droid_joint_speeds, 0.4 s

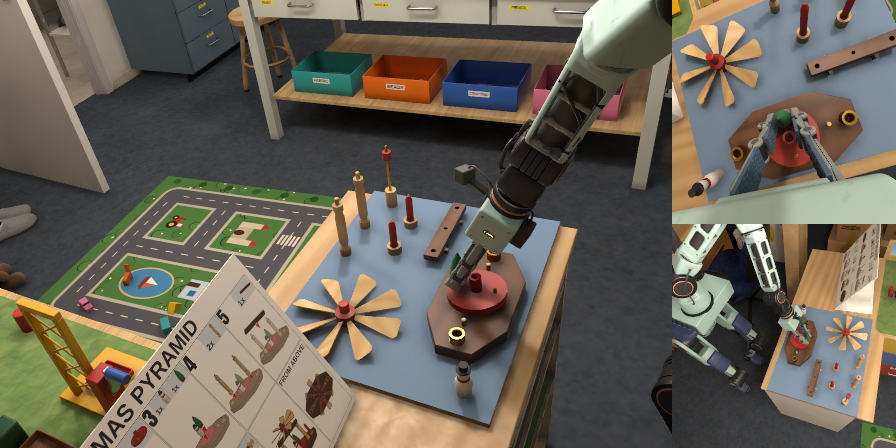R joints -52 47 -43 128 -59 -23 -94, 504 99 77, 43 2 -90, 4 -100 -1, 25. Torso joints 338. Camera 165 797 788, 52 -61 -60, -82 -55 -14

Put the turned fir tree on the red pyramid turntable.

[0.00, 0.04, 0.00, 0.00, 0.05, -0.03, -0.03, 1.00, 0.000]
